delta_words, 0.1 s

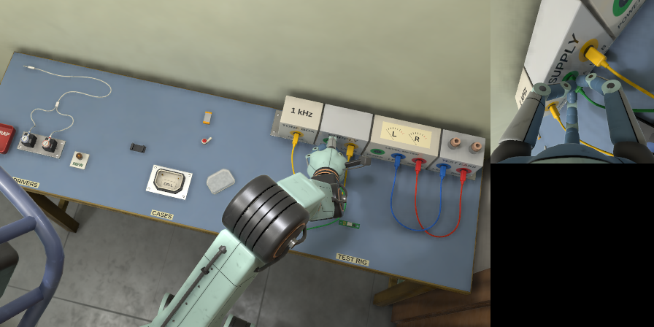R 217 1263 489, 18 64 75, -14 77 -62, 4, tips 0 0 142, 13 8 145, -13 7 145. Base. Camera 1323, 1 94 33, 100 -1 0

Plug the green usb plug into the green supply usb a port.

R right 1 down 1 away 6 tipaway 0 close 4t500503498i492495496m509495496
